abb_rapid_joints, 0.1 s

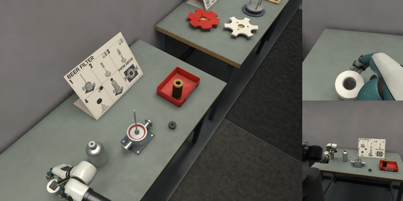R joints 49 -8 51 7 -53 31, 726 -87 933, 17 52 -84, 95 -31 0, 75, tips 15 1 125, 24 92 125, 6 92 126, -10 40 66, -21 39 59. Torso joints 381. Base. Camera 238 -61 1911, 30 -50 -81, -86 -50 -1
MoveAbsJ [49.2,-7.9,51.4,6.6,-53.0,31.5], vmax, fine, tool0;
g_MoveTo 75.3;
Set_thumb [15.3,1.3,124.6];
Set_index [24.0,91.6,125.2];
Set_middle [6.5,91.6,125.5];
Set_ring [-9.8,39.8,65.9];
Set_little [-21.2,38.9,59.4];
Set_torso [381.3];
Set_base [0.0,0.0,0.0];

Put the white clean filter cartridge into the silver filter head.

g_MoveTo 56.5;
Set_thumb [15.3,12.3,124.6];
Set_index [24.0,78.6,125.2];
Set_middle [6.5,79.6,125.5];
Set_ring [-9.9,39.9,66.1];
Set_little [-21.1,39.5,58.7];
Set_base [0.1,0.0,0.0];
